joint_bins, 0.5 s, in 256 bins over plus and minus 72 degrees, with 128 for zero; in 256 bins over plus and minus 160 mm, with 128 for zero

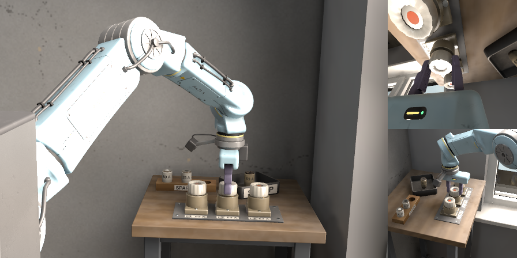R joints 23 50 -17 70 -5 72 31, 598 -333 67, 0 1 -100, 100 -5 0, 41. Torso joints 520. Camera -555 -280 414, 98 3 -19, 3 -100 2

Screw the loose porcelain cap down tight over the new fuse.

117 133 99 129 151 135 217 111 128
